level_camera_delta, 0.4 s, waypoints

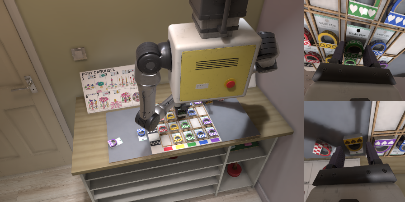R 335 1127 1227, 0 100 0, -96 0 -29, 58. L 137 1122 1100, -1 100 0, 98 1 19, 50. Base. Camera 1183, -3 68 73, 100 5 0

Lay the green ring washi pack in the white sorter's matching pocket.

R499508500 L500507500500500500499 B500500500
